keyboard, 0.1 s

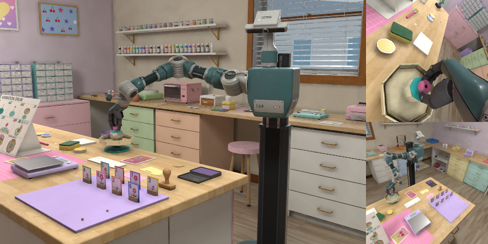R -337 339 1880, 4 100 5, -71 -1 71, 24, tips 14 26 124, 24 66 126, 6 65 125, -10 43 56, -22 42 51. Base. Camera 459, 0 16 99, 100 0 0

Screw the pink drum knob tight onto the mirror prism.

> d1 w5 j1 z2 thumb 0 -1 0 index 0 1 0 middle 0 1 0
